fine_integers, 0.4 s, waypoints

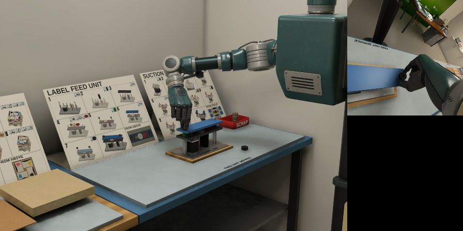R 546 -3 133, 0 2 -100, -87 49 0, 10, tips 16 28 125, 15 63 125, 6 43 73, -10 40 65, -21 39 59. Base. Camera -529 1175 597, 67 -70 -26, -72 -69 0
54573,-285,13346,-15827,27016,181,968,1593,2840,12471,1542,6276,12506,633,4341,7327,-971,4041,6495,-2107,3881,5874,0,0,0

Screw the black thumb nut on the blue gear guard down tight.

54572,-559,13478,-7733,30327,52,0,1627,4729,11904,1754,4877,12027,637,4341,6902,-968,4038,6068,-2000,3987,5446,0,1,0
